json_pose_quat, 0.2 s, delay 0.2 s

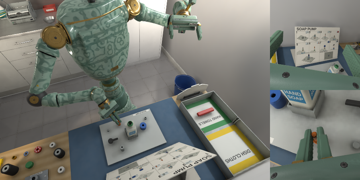R 413 -181 904, 71 12 -70, 16 -99 -1, 9. L 487 196 1335, 70 -70 -15, -70 -71 4, 110. Base. Camera 796 -340 1670, -51 39 -77, 64 77 -3
{"right": {"position": [0.413, -0.181, 0.904], "rotation": [0.033, -0.918, -0.070, -0.389], "gripper": 0.009}, "left": {"position": [0.487, 0.196, 1.335], "rotation": [0.261, 0.705, -0.278, 0.597], "gripper": 0.110}, "base": [0.000, 0.000, 0.000]}

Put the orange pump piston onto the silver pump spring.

{"right": {"position": [0.427, -0.177, 0.987], "rotation": [0.034, -0.918, -0.070, -0.388], "gripper": 0.007}}
